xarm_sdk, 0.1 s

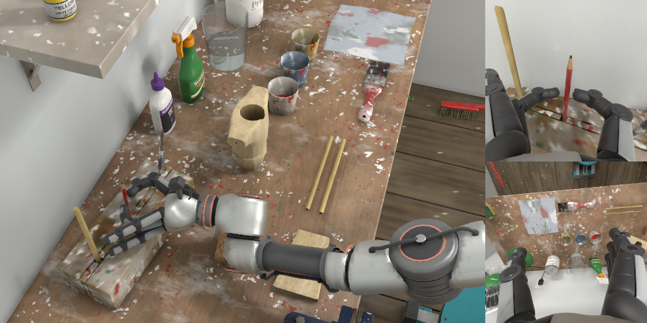R 593 -283 438, 0 0 -100, 0 100 0, 126, tips 0 -75 145, 23 74 147, 0 74 147, -23 74 147. L 942 361 140, 99 17 -1, 17 -99 0, 19, tips 0 19 129, 23 -101 131, 0 -17 131, -23 -97 134. Camera 503 870 1009, 23 -59 -77, -94 -33 -2
right.set_servo_cartesian([593.2, -283.3, 438.5, 180.0, 0.0, 180.0])
right.set_gripper_position(850)
right.move_thumb(0.0, -75.3, 145.1)
right.move_index(23.0, 73.7, 146.7)
right.move_middle(0.0, 73.7, 146.7)
right.move_ring(-23.0, 73.7, 146.7)
left.set_servo_cartesian([941.8, 361.2, 139.8, 166.5, -89.5, 23.1])
left.set_gripper_position(126)
left.move_thumb(0.0, 19.0, 128.8)
left.move_index(23.0, -100.6, 131.0)
left.move_middle(0.0, -17.3, 130.9)
left.move_ring(-23.0, -97.0, 134.2)

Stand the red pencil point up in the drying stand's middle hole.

right.set_servo_cartesian([592.7, -282.7, 438.9, 180.0, 0.0, 180.0])
right.move_index(23.0, 73.6, 146.8)
right.move_middle(0.0, 73.6, 146.8)
left.set_servo_cartesian([926.1, 359.3, 157.8, 159.6, -89.6, 29.9])
left.set_gripper_position(129)
left.move_thumb(0.0, 18.9, 128.8)
left.move_index(23.0, -102.6, 129.0)
left.move_middle(0.0, -17.8, 130.9)
left.move_ring(-23.0, -101.0, 130.2)
